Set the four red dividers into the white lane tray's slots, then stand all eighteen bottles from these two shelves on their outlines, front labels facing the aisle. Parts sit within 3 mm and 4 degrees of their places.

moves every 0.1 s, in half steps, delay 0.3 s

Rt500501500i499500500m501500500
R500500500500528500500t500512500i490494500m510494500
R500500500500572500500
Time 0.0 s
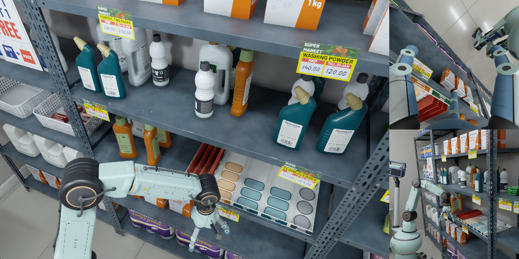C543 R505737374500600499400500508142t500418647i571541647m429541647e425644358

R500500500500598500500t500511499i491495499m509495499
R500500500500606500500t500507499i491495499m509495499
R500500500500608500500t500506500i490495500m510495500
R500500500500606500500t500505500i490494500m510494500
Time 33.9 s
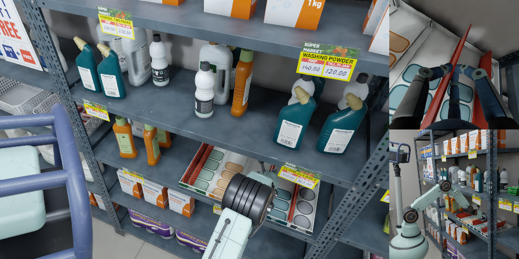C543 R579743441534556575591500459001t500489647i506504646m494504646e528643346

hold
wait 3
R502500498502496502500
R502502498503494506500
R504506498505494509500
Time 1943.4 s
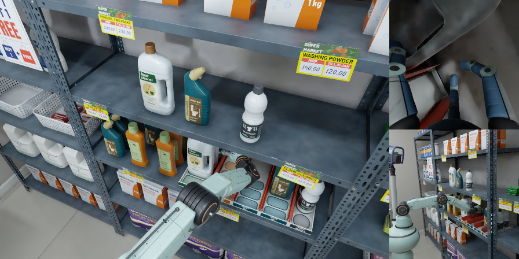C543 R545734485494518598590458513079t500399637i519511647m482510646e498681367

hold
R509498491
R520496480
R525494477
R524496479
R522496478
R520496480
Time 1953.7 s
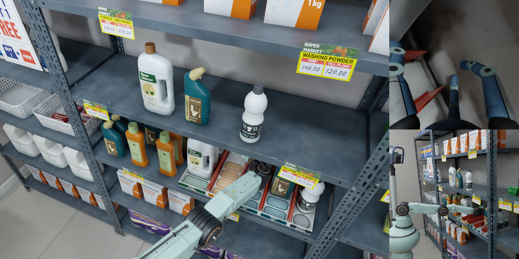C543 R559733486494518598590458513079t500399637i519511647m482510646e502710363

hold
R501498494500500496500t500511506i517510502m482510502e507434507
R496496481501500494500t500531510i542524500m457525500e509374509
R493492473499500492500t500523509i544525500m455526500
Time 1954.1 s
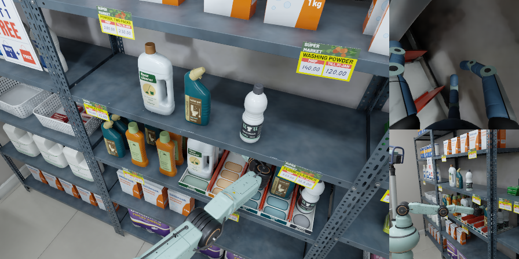C543 R559733486495518598590458513079t500399637i519511647m482510646e502711363

R491492475499500492500
R492496477499500494500
R494494479499500494500i505503498
R497496488
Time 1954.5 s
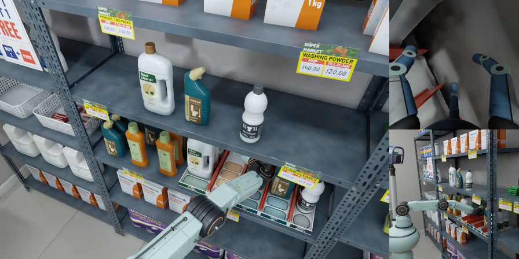C543 R558732482495517598588454512113t500423646i551529649m449529649e503692364

R498498496500500498500t500501500
R500502500
hold
hold
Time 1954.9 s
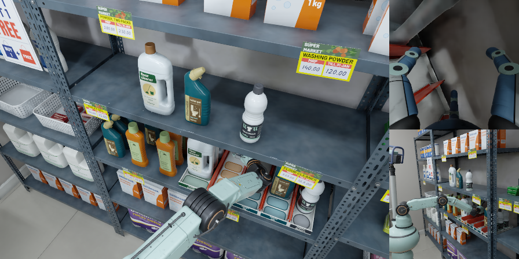C543 R557731478496518598586450513134t500424647i565537647m435537647e503682363

hold
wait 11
R491500507
R482500514
R478500518
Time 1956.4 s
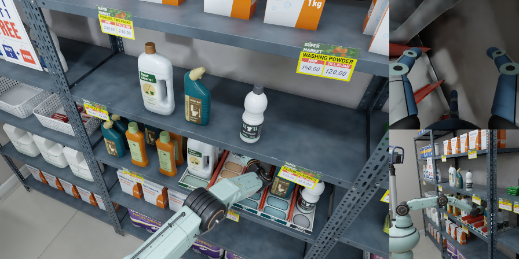C543 R557731478496518598586450512134t500425647i565537646m435537647e503682363

R480500516
R489500509
hold
hold
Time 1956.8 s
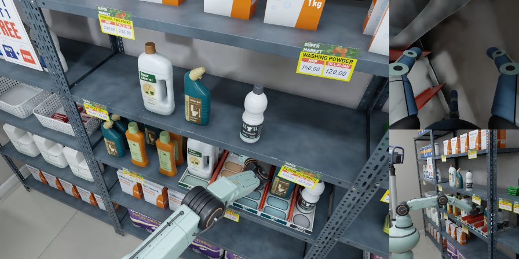C543 R554731481496518598586450512134t500425647i565537646m435537647e501682364

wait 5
R498500502
hold
R498500502
R498500502
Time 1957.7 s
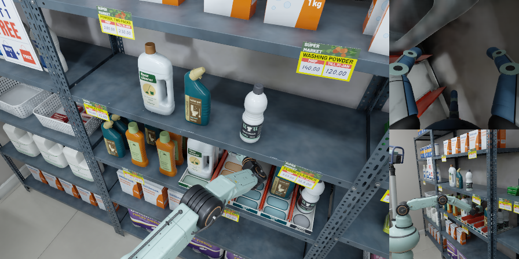C543 R552731482496518598586450512134t500425647i565537646m435537647e500682365

R498500502
R498500502
hold
R498500500
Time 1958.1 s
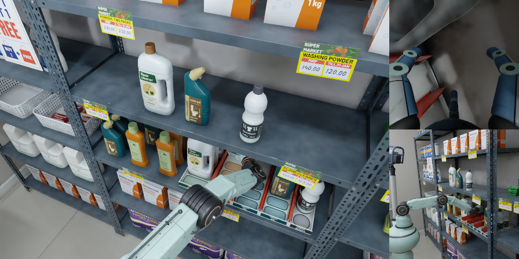C543 R552731482496518598586450512134t500425647i565537646m435537647e500681365

R498500500
R498500502
R498500502
hold
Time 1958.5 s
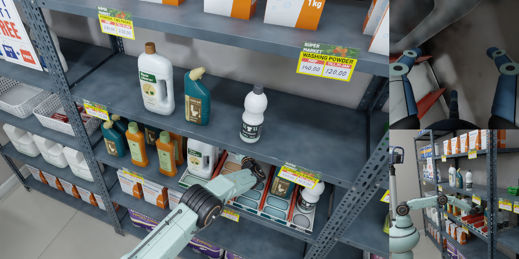C543 R551731482496518598586450512134t500425647i565537646m435537647e500681365

R498500500
R498500502
R498500502
hold
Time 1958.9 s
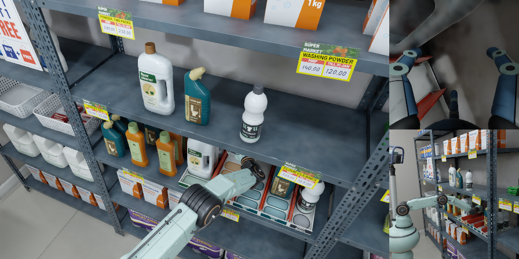C543 R551731482496518598586450512134t500425647i565537646m435537647e500681365

R498500500
R498500502
R498500502
hold
R498500502
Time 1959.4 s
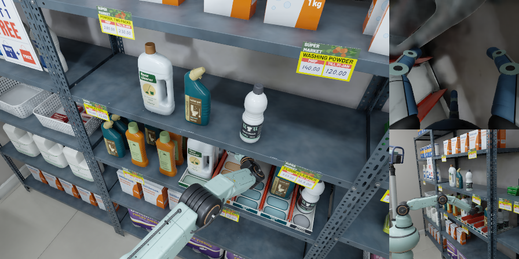C543 R550731483496518598586450512134t500425647i565537646m435537647e500681365

R496500502
R500500500
Rt500498499
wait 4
Rt500498500
R498500500
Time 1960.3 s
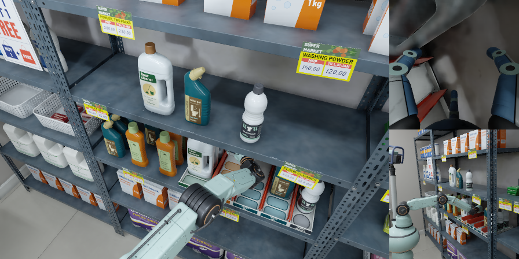C543 R550731483496518598586450512134t500426646i565537646m435537647e499681365

hold
R498500502
hold
R496500502
hold
Rt500497499
R496498502
Rt500496499
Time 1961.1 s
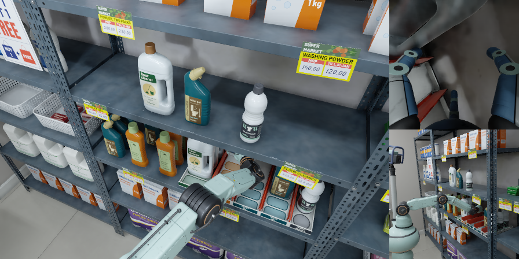C543 R550731483496518598585450513133t500426647i565537646m435537647e499681365

R496500502
hold
R500500500t500497499
R504500500
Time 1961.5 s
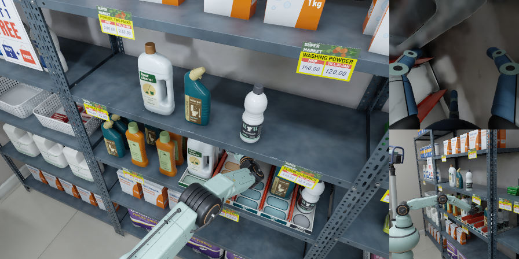C543 R550731483496518598585449513134t500425647i565537646m435537647e499680366

R506500499
R508500497
Rt500502500
Rt500502501
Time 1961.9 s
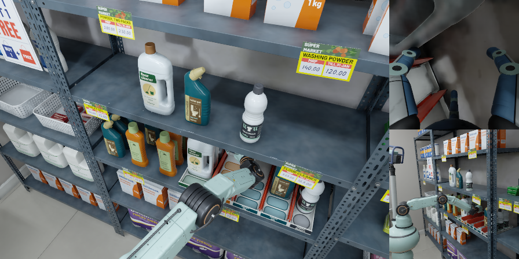C543 R550731483496518598585450513135t500423646i565537646m435537647e499681366

hold
hold
hold
hold
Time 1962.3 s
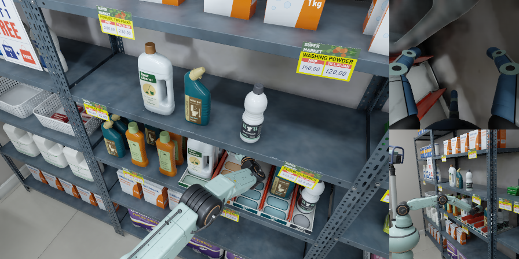C543 R551731482496518598586450513135t500424646i565537646m435537647e500681365

hold
R507500489t500493500i506504500m494504500
R515500475500498500500
R508500467500492500500
R494502463500488500500t500499500
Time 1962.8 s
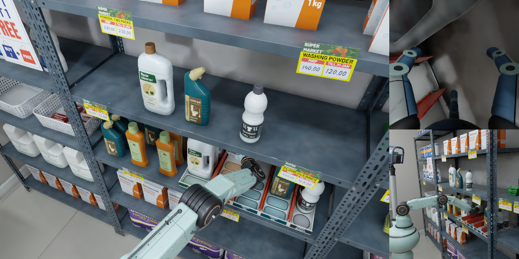C543 R551731482496518598586450512134t500425647i565537646m435537647e500681365

R482502460500482500500
R477500457500478500500
R470500459498478500500
R468500464498480500500
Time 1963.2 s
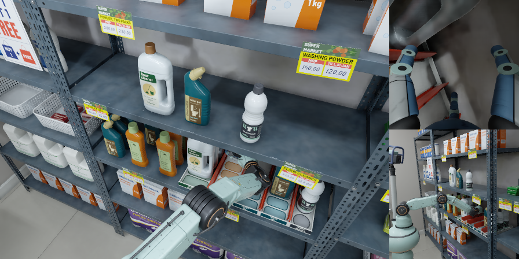C543 R551732475490518598585450518142t500418647i571541646m429541647e502678362

R471498473500482502500
R478500481500486502500
R487502491
hold
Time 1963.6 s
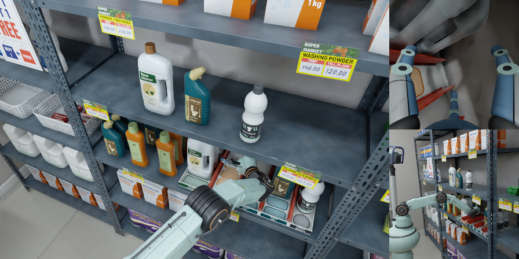C543 R544731466475519595581450531142t500418647i571541646m429541647e504674359

R500500500
hold
hold
hold
hold
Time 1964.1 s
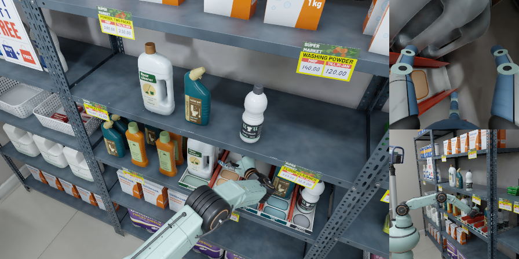C543 R542732464471519594580451535142t500418647i571541646m429541647e505674358

R498500502
R494500503
R489500505
R489500505
R489498505
R491498505
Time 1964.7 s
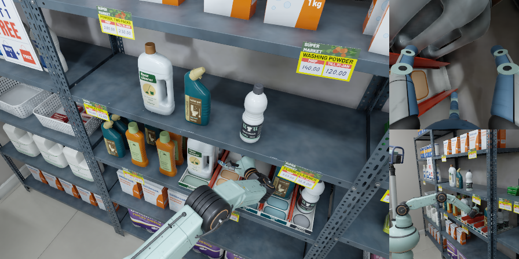C543 R541732465471518594580451535142t500418647i571541646m429541647e504673359

R492500503
R494500503
hold
R498500502
